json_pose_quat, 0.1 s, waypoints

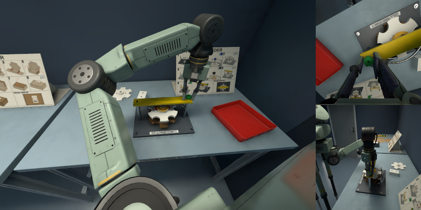R 511 -323 165, 0 0 -100, 70 71 0, 25. Base. Head -25 43. Camera 231 -35 461, 66 -31 -69, -43 -90 0
{"arm": {"position": [0.511, -0.323, 0.165], "rotation": [0.000, 0.380, 0.925, 0.000], "gripper": 0.025}, "base": [0.000, 0.000, 0.000], "head": [-0.440, 0.758]}

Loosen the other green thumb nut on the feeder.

{"arm": {"position": [0.512, -0.322, 0.166], "rotation": [0.000, 0.040, 0.999, 0.000], "gripper": 0.000}, "base": [0.000, 0.000, 0.001], "head": [-0.439, 0.753]}
